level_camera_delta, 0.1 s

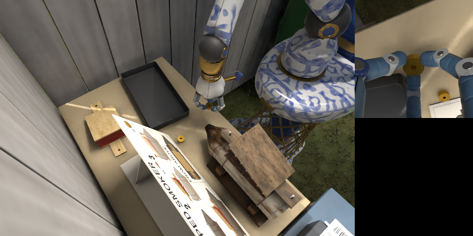R 106 643 478, 7 100 1, -26 3 -97, 19, tips 0 -18 145, 15 8 145, -15 8 145. Base. Camera 719, -1 83 55, 100 1 0

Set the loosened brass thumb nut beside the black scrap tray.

R497537509501480500485t500518491i479489487m523486485
